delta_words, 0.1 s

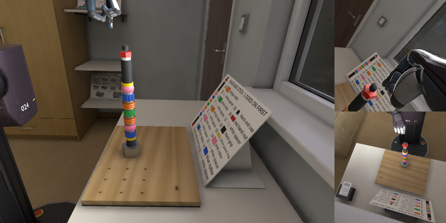R -152 11 589, 29 92 25, 82 -37 44, 0, tips 18 37 68, 15 35 103, 5 36 62, -9 34 56, -19 33 50. Base. Camera 472, 1 41 91, 100 -2 0

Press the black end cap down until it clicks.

R left 16 up 10 near 10 tipaway 0t500500500i499504502m500500500r500499500l501500500 B500500500
